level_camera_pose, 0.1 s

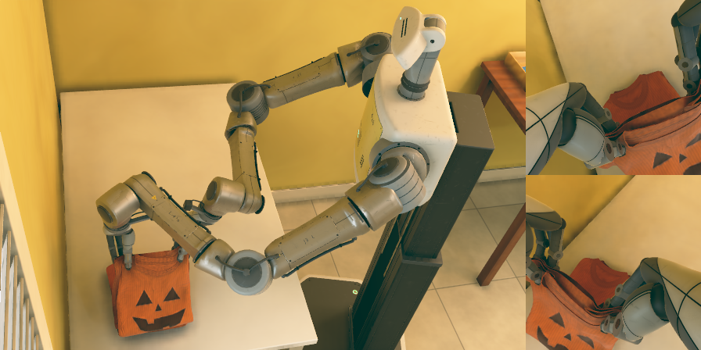R -54 1393 1004, -20 78 -59, -43 47 77, 0, tips 16 37 135, 26 52 135, 8 55 137, -11 52 132. L -182 1392 967, 15 88 -44, 29 -47 -83, 0, tips 17 -39 135, 25 -54 136, 7 -56 136, -11 -52 131. Base. Camera 2365, 9 72 68, 99 -12 0
R487848501480578441457547577000t500500500i500500500m500500500r500500500 L454848492515588456529453417000t500500500i500500500m500500500r500500500 B500500500

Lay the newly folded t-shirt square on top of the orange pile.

R486848502480578441457547577000t506543479i493480490m497485491 Lt505460480i494523488m498514492
